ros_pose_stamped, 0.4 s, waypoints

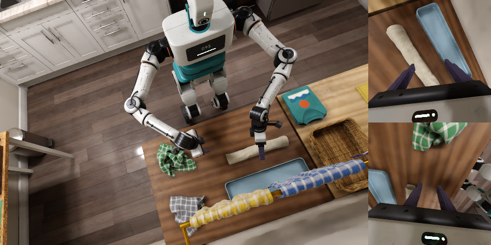R 549 -177 921, 1 34 -94, -100 3 0, 50. L 668 96 900, 47 3 -88, 81 -43 41, 101. Base. Camera 790 -226 1976, -37 -1 -93, 33 93 -14
right_pose: {position: {x: 0.5493, y: -0.1769, z: 0.9208}, orientation: {x: -0.686, y: 0.707, z: 0.121, w: 0.122}}
right_gripper: {position: 0.0498}
left_pose: {position: {x: 0.6676, y: 0.0956, z: 0.9004}, orientation: {x: 0.817, y: 0.523, z: 0.213, w: 0.116}}
left_gripper: {position: 0.1010}
base: {forward: 0.0000, left: 0.0000, turn_left: 0.000}

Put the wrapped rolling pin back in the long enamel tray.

right_pose: {position: {x: 0.5501, y: -0.1767, z: 0.9211}, orientation: {x: -0.686, y: 0.708, z: 0.120, w: 0.122}}
right_gripper: {position: 0.0488}
left_pose: {position: {x: 0.6613, y: 0.0957, z: 0.8904}, orientation: {x: 0.762, y: 0.627, z: 0.133, w: 0.095}}
left_gripper: {position: 0.0970}
base: {forward: 0.0006, left: 0.0000, turn_left: 0.000}
